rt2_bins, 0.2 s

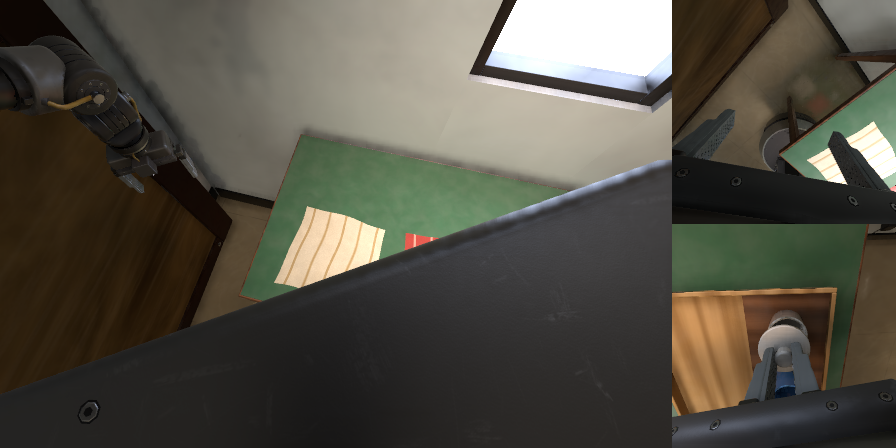R 35 -801 126, 0 0 -100, -39 -92 0, 18. L 597 211 255, 0 0 -100, 0 -100 0, 110. Base. Head -20 66. Camera 106 -21 862, 38 -14 -91, -34 -94 0

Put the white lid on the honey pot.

0 127 127 128 128 128 128 255 128 128 128 128 128 128 0 128 128 128 128 128
